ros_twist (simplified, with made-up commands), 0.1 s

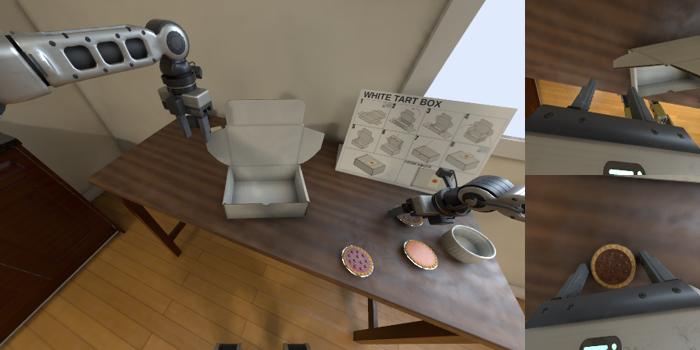R 416 -458 15, 34 -1 -94, -4 -100 0, 92. L 538 181 225, 0 0 -100, -38 -93 0, 55. Base. Head 0 46. Camera 121 0 494, 70 0 -72, 0 -100 0

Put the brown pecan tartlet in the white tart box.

right_twist: {linear: {x: 0.000, y: 0.000, z: 0.000}, angular: {x: 0.00, y: 0.00, z: 0.00}}
right_gripper: {position: 0.068}
left_twist: {linear: {x: 0.000, y: 0.000, z: 0.000}, angular: {x: 0.00, y: 0.00, z: 0.00}}
left_gripper: {position: 0.055}
cmd_vel: {linear: {x: 0.000, y: 0.000}, angular: {z: 0.00}}
head: {pan: 0.00, tilt: 0.00}
